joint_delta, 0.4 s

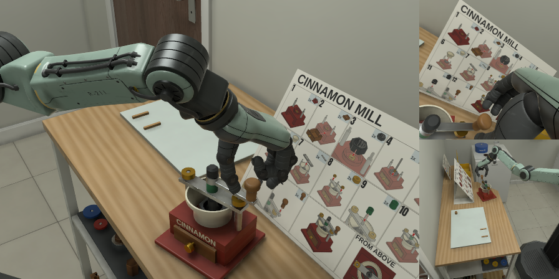R joints 66 64 43 26 -79 -44, 491 -688 194, 1 -1 -100, 93 -36 1, 43, tips 20 25 149, 31 87 150, 8 87 150, -13 48 80. Torso joints 588. Base. Camera 47 -1087 668, 55 63 -55, 75 -66 0

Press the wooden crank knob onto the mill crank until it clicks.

R499539522496446527501t500500500i500499500m500500500r500500499 B500500500
